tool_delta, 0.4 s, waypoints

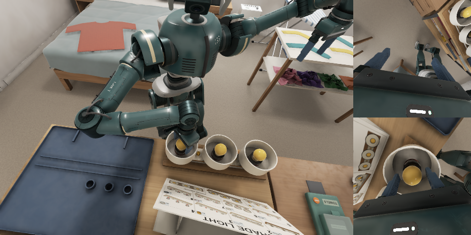R 63 613 311, -1 100 0, -57 0 82, 68. L 531 335 562, 0 100 0, -89 0 -46, 110. Base. Camera 736, 5 81 58, 100 -7 0

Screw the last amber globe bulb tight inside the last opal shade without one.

R502501462500500500500 L500500500
